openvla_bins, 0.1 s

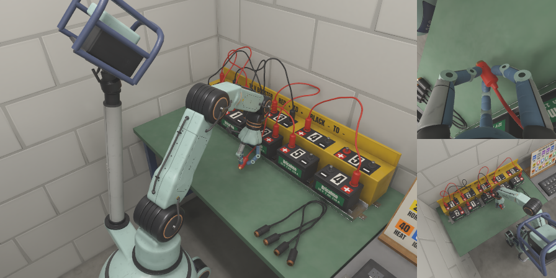R 147 90 1327, -19 90 38, 67 -16 72, 21, tips 0 -18 144, 17 9 145, -17 9 145. Base. Camera 949, -5 -79 -61

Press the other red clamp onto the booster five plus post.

137 128 108 139 136 120 10 128 128 128 127 128 128 129 128 128 128 128 128
